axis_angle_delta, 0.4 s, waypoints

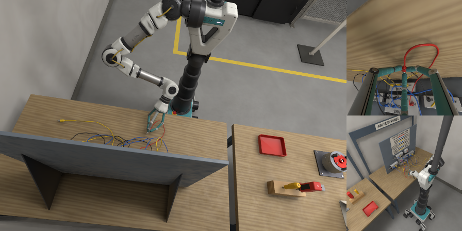R 458 -234 835, 66 -31 -68, 66 67 33, 12, tips 0 -12 200, 7 7 198, -13 8 200. Base. Camera 907 -191 1964, -45 7 -89, -10 99 13

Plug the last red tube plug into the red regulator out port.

position: 1.2 -13.0 11.3; rotation: 0.08 -0.06 0.99 20.7; gripper: 0.0; thumb: 0.0 0.9 -0.3; index: -0.7 -1.3 -0.4; middle: 0.0 0.0 0.0
base: 0.0 0.0 0.0
